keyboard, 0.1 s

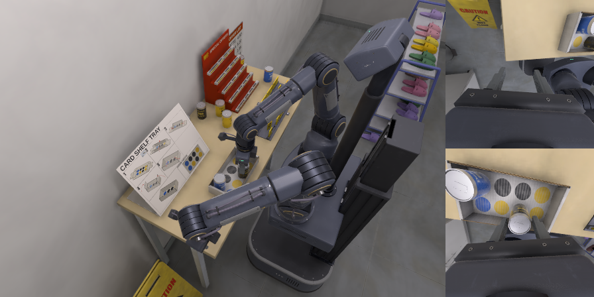R 66 952 661, 0 100 0, 24 0 97, 53. L -54 892 349, 14 97 22, 52 -26 81, 60. Base. Camera 1851, -1 79 62, 100 2 0

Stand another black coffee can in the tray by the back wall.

R> a4 r11 w8 z7
